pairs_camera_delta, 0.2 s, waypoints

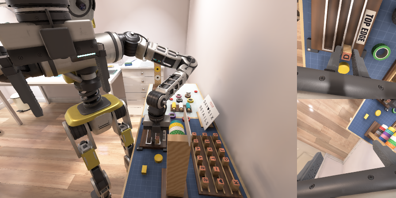R -137 -6 254, 5 86 51, 78 -36 52, 110. L 41 182 627, 5 86 51, 99 1 -12, 25. Base. Camera 526, -5 -86 -51

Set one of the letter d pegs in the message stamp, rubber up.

L: position x=+0 y=+0 z=+0 grip=+7 | base forward=+0 left=+0 turn_left=+0.0
